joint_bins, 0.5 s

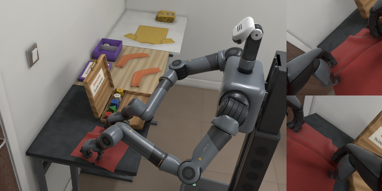R joints 72 11 -84 74 34 -75 98, 606 142 16, 3 3 -100, 99 -13 3, 36, tips 17 21 123, 26 73 124, 6 74 124, -13 40 62. L joints 18 36 -9 94 35 -67 10, 637 331 16, 2 -3 -100, -99 13 -3, 36, tips 16 -20 123, 26 -72 124, 6 -72 123, -13 -41 61. Torso joints 585. Base. Camera 183 1256 1102, 20 -79 -58, -96 -28 5

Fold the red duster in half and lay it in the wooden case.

128 128 128 127 127 129 128 101 128 126 128 128 128 128 128 128 129 128 128 130 128 128 128 128 128 129 128 103 127 138 131 128 126 129 128 125 129 128 128 133 128 128 128 128
